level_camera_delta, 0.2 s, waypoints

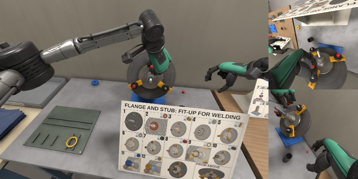R 347 318 392, -7 98 19, -33 -20 92, 53, tips 14 13 125, 24 80 126, 6 81 126, -10 40 66, -21 39 60. L 73 267 449, -15 60 79, -67 -65 36, 8, tips 16 -35 124, 24 -56 125, 6 -59 126, -10 -42 56, -22 -42 51. Base. Head 9 40. Camera 565, 0 66 75, 100 0 0

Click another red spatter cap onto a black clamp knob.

R499499500500500500501t500500500i500500500m500500500r500500500l500500500 L531517490507517508492t500489496i499504499m500508497r500500500l501501501 B500500500 E498500
